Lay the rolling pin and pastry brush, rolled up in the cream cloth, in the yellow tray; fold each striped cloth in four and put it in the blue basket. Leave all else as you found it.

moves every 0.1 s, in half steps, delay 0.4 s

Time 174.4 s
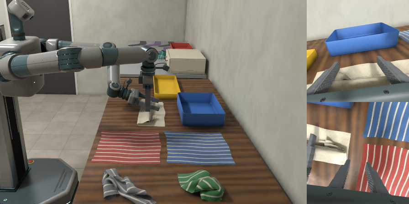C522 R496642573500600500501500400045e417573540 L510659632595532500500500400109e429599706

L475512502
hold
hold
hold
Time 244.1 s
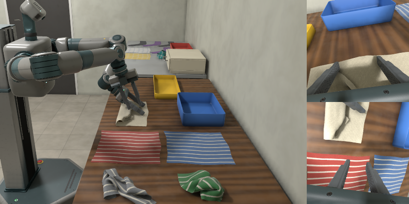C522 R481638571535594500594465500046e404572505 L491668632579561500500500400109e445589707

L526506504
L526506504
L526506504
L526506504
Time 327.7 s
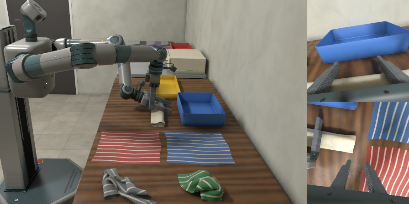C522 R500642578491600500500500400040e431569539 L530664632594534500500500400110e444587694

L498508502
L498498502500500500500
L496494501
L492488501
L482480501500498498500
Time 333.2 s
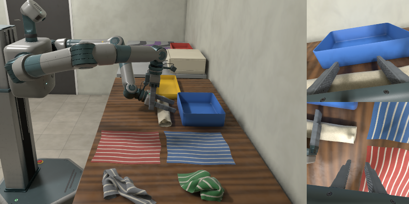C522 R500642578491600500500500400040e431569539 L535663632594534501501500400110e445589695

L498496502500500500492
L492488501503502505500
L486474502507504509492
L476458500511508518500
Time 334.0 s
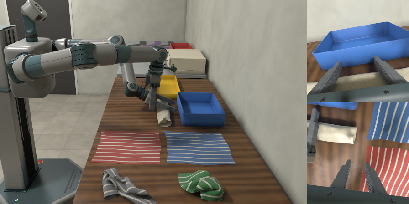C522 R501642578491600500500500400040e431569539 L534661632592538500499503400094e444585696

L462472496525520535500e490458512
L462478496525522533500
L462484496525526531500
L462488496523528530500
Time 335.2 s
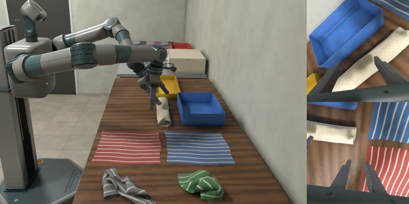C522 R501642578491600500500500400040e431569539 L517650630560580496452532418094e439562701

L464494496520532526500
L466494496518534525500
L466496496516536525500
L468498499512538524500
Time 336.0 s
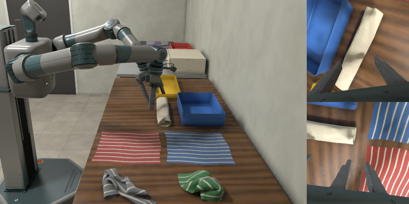C522 R500642578491600500500500400040e431569539 L506648628532595499418527450094e440565699

L470498499506540525500
L468498499508540524500
L468498499508538524500
L472498499507534519500
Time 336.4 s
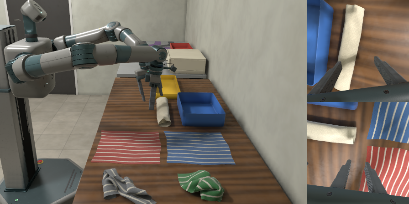C522 R500642578491600500500500400040e431569539 L502648628518598497406517471094e441569699

L478498500505526517500
L486498502502516511500
L492498501
hold
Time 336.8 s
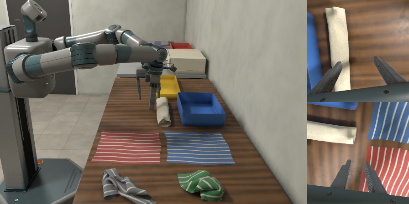C522 R500642578491600500500500400040e431569539 L497648627504600499400504493094e442573695

hold
B501500500
B507500500
B518500500
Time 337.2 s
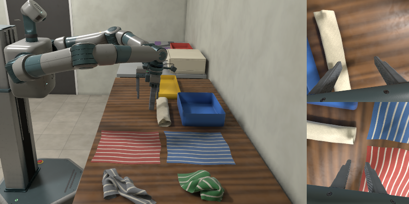C522 R500642578491600500500500400040e431569539 L495648627500600500400500500094e442574694

B530500500
B538499500
B542499500
B540499500
B532500500
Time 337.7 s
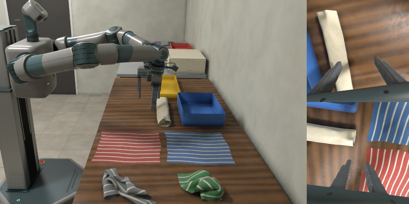C522 R506641578492600500500500400040e437569539 L501648627500600500400500500094e448574693

B520500500
hold
hold
hold
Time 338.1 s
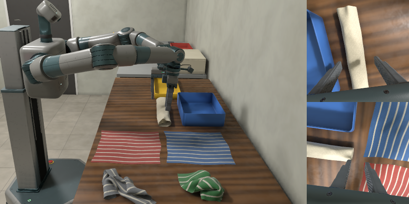C522 R524643578491600500500500400040e453569539 L518649627499600500400499500094e464574693

hold
hold
hold
hold
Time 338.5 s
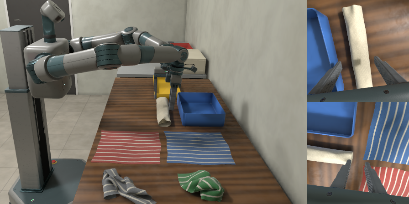C522 R524641578491600500500500400040e454569539 L519648627500600500400500500094e466574694

hold
hold
hold
hold
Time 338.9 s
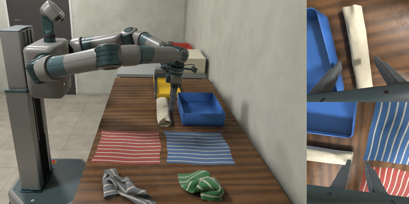C522 R525642578491600500500500400040e455569539 L520649627499600500400499500094e466574694

L498508502
L496516501
L494530499
L494540499
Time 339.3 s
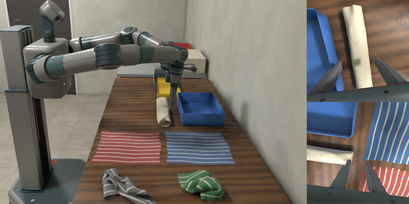C522 R525642578491600500500500400040e455569539 L520648627500600500400500500094e466574694

L494546499
L494548499
L494548499
L496550499
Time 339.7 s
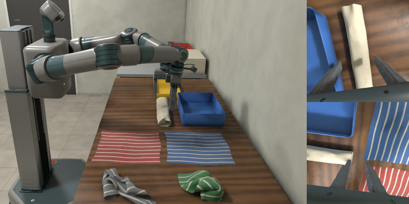C522 R525642578491600500500500400040e455569539 L519653627500600500400500500094e466576694

L496550501
L498546502
L498540502
L498532502
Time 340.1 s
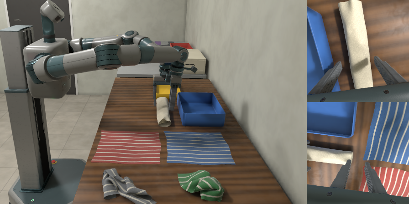C522 R525642578491600500500500400040e455569539 L519661626500600500400500500094e467581694

L498520502
hold
hold
hold
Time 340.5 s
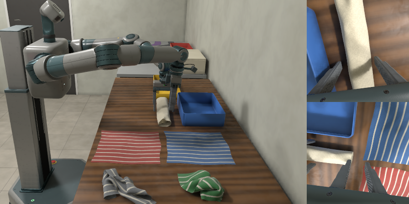C522 R525642578491600500500500400040e455569539 L519668626500600500400500500094e468585693

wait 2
L498498502500500500497
hold
L498498502500500500497
hold
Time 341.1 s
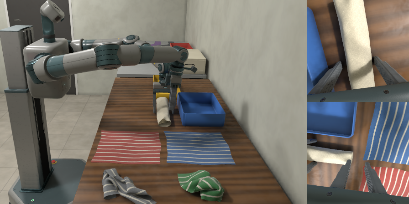C522 R525642578491600500500500400040e455569539 L519670626500600500400500500094e468586693

L498496502500500498497
hold
L498496502500500498497
hold
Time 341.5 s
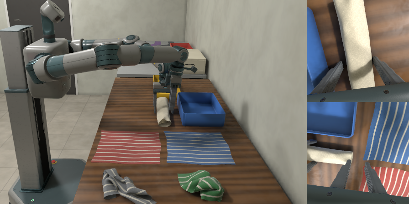C522 R525642578491600500500500400040e455569539 L519670626500600500400500500088e468586693

L498498502500500500497
hold
L498498502500500500497
hold
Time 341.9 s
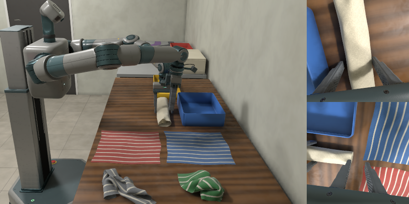C522 R525642578491600500500500400040e455569539 L519670626500600500400500500082e468585693

L498498502498500500497
hold
L498498502500500500497
hold
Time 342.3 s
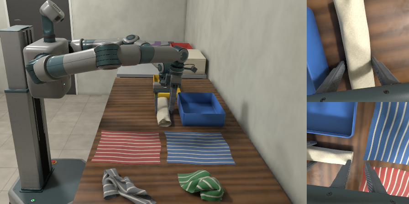C522 R525642578491600500500500400040e455569539 L519670626500600500400500500076e468586693

L498498502500500500497
hold
L497498504500500500497
hold
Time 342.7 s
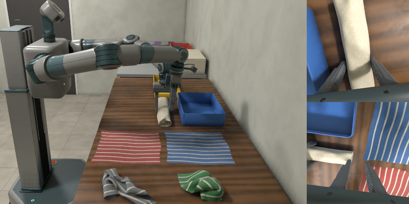C522 R525642578491600500500500400040e455569539 L519670626500600500400500500070e468586693

L498498502500500500497
L498498502
L498498502500500500497
hold
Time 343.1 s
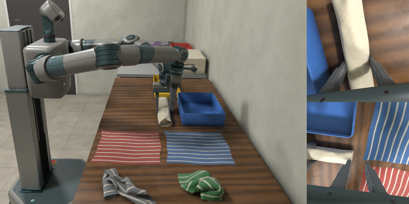C522 R525642578491600500500500400040e455569539 L519670626500600500400500500064e468586693

L498498502500500500497
hold
hold
hold
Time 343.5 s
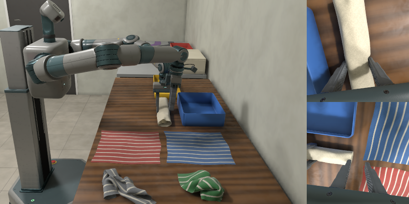C522 R525642578491600500500500400040e455569539 L519670626500600500400500500059e468586693

hold
hold
hold
hold
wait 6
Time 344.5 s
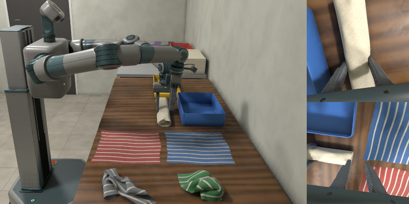C522 R525642578491600500500500400040e455569539 L519670626500600500400500500058e468586693

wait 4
L498498502500500498495
hold
L498500502500500500495
L497498504
L497498504498500500495
hold
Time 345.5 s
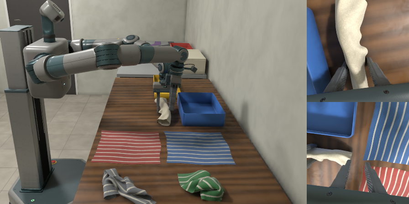C522 R525642578491600500500500400040e455569539 L519670626500600500400500500053e468586693

L498498502500500498495
L498498502500500500500
L498498500500500500495
L498498502
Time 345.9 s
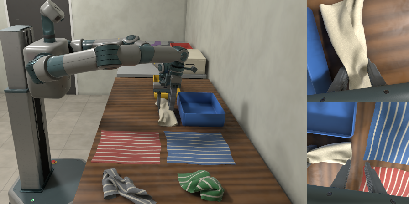C522 R525642578491600500500500400040e455569539 L519670626500600500400500500043e468586694

hold
hold
L496490501500500500495
L494482501
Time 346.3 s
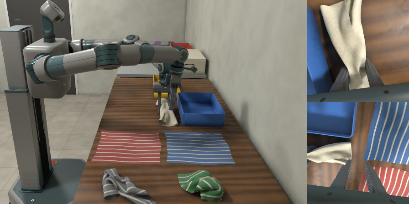C522 R525642578491600500500500400040e455569539 L519670626500600500400500500036e468586694

L493468503
L491460505
L491454507
L490452509
L492452511
L491454515
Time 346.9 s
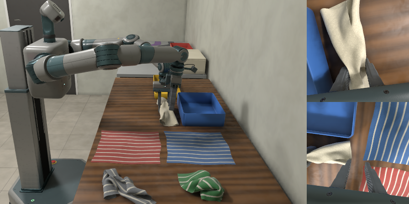C522 R525642578491600500500500400040e455569539 L518667626500600500400500500036e468584694

L491456519
L492458523
L493462527
L495466532
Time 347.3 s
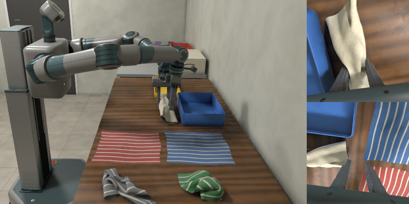C522 R525642578491600500500500400040e455569539 L517660627500600500400500500036e467579697

L496474538
L497478542e497484530
L499482542
L501482545
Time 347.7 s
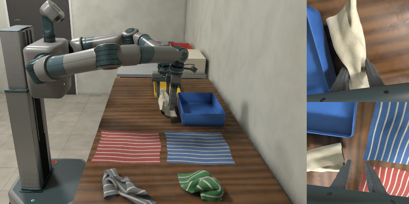C522 R525642578491600500500500400040e455569539 L516654631500600500400500500036e467575701

L499482542
L499484544
L498484538
L497488530
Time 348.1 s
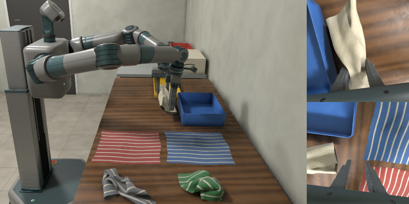C522 R525642578491600500500500400040e455569539 L516651637500600500400500500036e466572707

L499490520
hold
hold
L498496502
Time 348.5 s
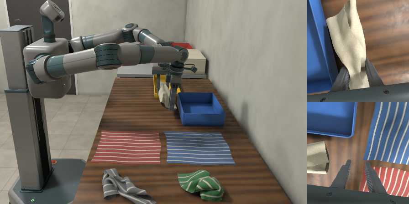C522 R525642578491600500500500400040e455569539 L517649644500600500400500500036e466570713

hold
hold
hold
L499496518
L500496535
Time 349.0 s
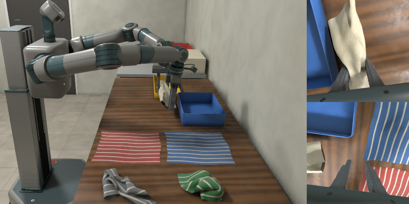C522 R525642578491600500500500400040e455569539 L517648645500600500400500500036e466570713

L502496561
L503498576
L503498588
L503498590
L503496590
L503496590
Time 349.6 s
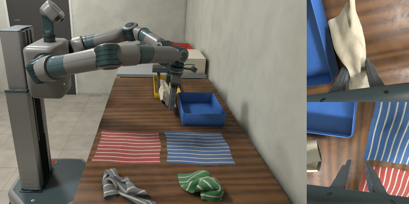C522 R525642578491600500500500400040e455569539 L517648651500600500400500500036e465570720

L503496590e484502560
L505498592e484504558
L505496590e482502556
L505498590
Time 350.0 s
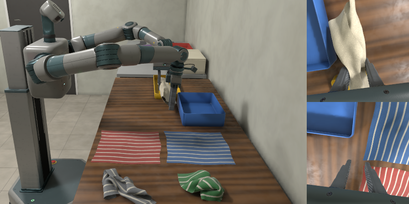C522 R525642578491600500500500400040e455569539 L519648665500600500400500500036e463570732

L503498590
L503498590
L503498590
L505498590
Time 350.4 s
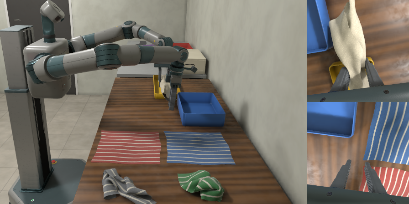C522 R525642578491600500500500400040e455569539 L520648680500600500400500500036e460570742

L505500590
L505500590
L503500590e479508541
L503500590e479508539
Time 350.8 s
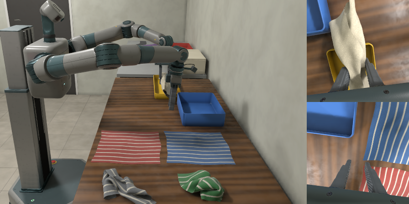C522 R525642578491600500500500400040e455569539 L521648695500600500400500500036e456571752

L503502588e482512535
L504506586e482514533
L502522582
L502536573
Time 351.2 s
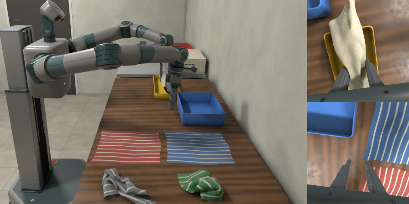C522 R525642578491600500500500400040e455569539 L522649710500600500400500500036e452573760

L501544557
L499540540502502498500
L498526522
hold
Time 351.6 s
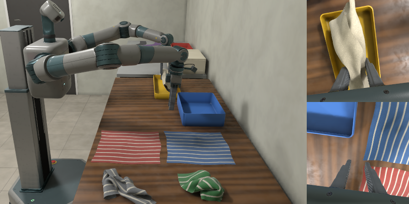C522 R525642578491600500500500400040e455569539 L523651724500600500400500500036e449575767

L496502501500500500500
hold
hold
hold
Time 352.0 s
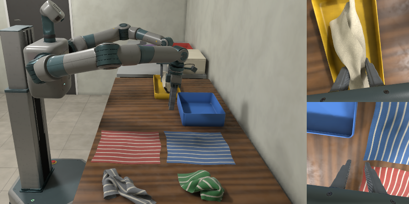C522 R525642579491600499500499400040e455569539 L524658731500600500400500500036e448579769

hold
hold
L498494498
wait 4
L498502500
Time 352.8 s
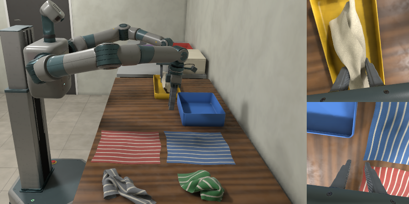C522 R525642578491600499500499400040e455569539 L524658731500600500400500500036e448579769

L498508502
L497516504
L497522506
L497526506
L497528506
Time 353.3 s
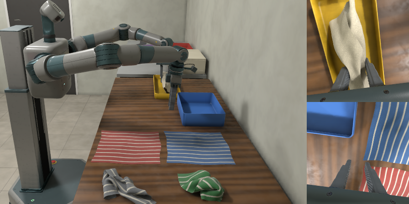C522 R525642578491600499500500400040e455569539 L524659730500600500400500500036e448579769

L497524506
L497518504
L497510504
hold
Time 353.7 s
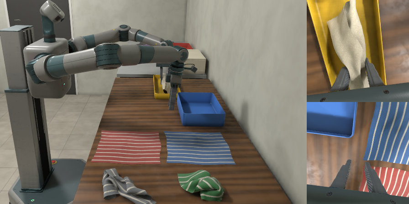C522 R525642578491600499500500400040e455569539 L524663731500600500400500500036e448581770

hold
hold
hold
L498498498
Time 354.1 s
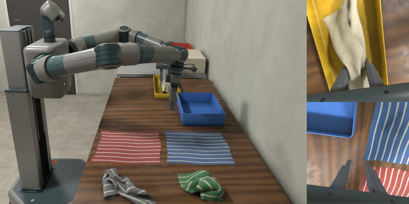C522 R525642578491600499500499400040e455569539 L523666732500600500400500500036e448583770

L498500498
L498502498
L498504500
L498506500
L498506500
L498506500
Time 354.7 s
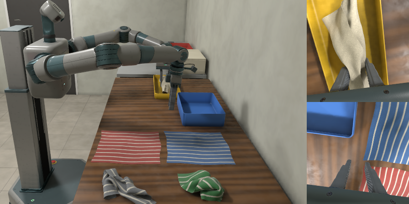C522 R525642578491600499500500400040e455569539 L524666732500600500400500500036e448583770

L498506500
L498506500
L496506499
L498496500
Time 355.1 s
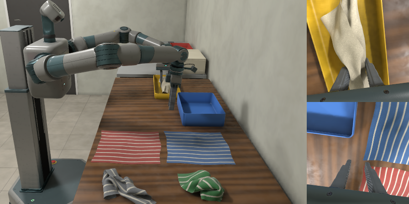C522 R525642578491600499500499400040e455569539 L524668732500600500400500500036e448584770

hold
L498496500
hold
hold
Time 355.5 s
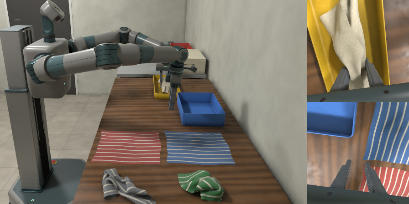C522 R525642578491600500500500400040e455569539 L524669732500600500400500500036e448584770

hold
L496498499500500500510
L498500500
hold
L498498500
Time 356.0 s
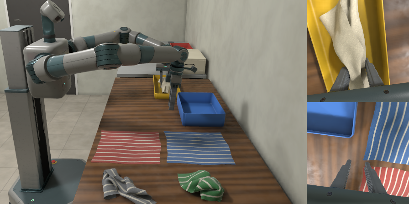C522 R525642578491600499500499400040e455569539 L524669732500600500400500500036e449584770

hold
hold
L498498500500500500529
hold
